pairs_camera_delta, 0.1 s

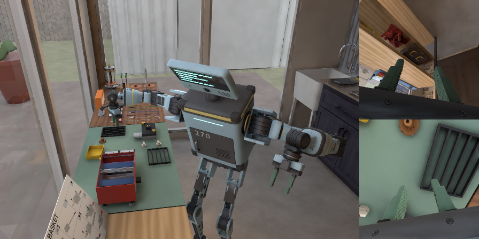R -464 26 2016, 0 90 44, -58 -36 73, 44. L 406 275 1130, -34 94 6, 73 30 -61, 54. Base. Camera 1840, 0 -90 -45

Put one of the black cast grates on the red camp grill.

R: position x=-8 y=-12 z=+44 rotation rx=+0.3 ry=+12.4 rz=+6.3 | L: position x=+0 y=+0 z=+0
